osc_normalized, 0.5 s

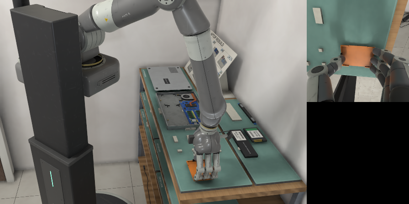R 169 -468 49, 4 4 -100, -72 -69 -6, 74, tips 0 -49 176, 30 50 178, 0 48 178, -30 50 178. Base. Camera -670 -773 837, 72 46 -51, 56 -83 5

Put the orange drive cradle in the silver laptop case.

[0.008, 0.005, 0.074, 0.000, 0.000, 0.000, 0.27, 0.000, 0.000, 0.000, 0.000, -0.006, 0.000, 0.000, 0.000, 0.000, 0.000, 0.000, 0.000, 0.000, 0.000, 0.000]
